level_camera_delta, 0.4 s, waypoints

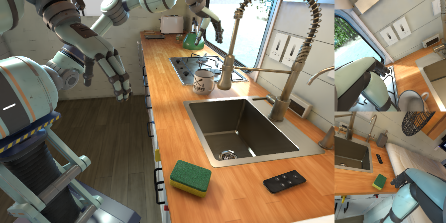R -138 179 367, 0 100 0, 90 0 -44, 96, tips 15 -12 123, 21 106 124, 4 106 125, -13 107 122. L 180 173 798, 1 100 -1, -93 0 -37, 96, tips 15 12 123, 21 -106 124, 4 -106 125, -13 -107 122. Camera 1336, 0 56 83, 100 -1 0

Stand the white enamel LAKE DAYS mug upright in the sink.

R500593500 L500594499
